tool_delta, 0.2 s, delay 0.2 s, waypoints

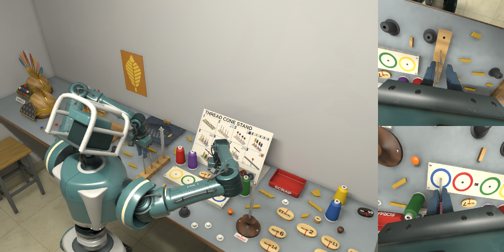R 125 1070 1060, 1 100 0, -97 1 24, 7. L -260 1035 1218, 0 100 0, -81 0 59, 25. Base. Camera 1204, -1 58 82, 100 2 0

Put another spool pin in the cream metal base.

R501498515500500498493 L499497527500500500500 B500500500
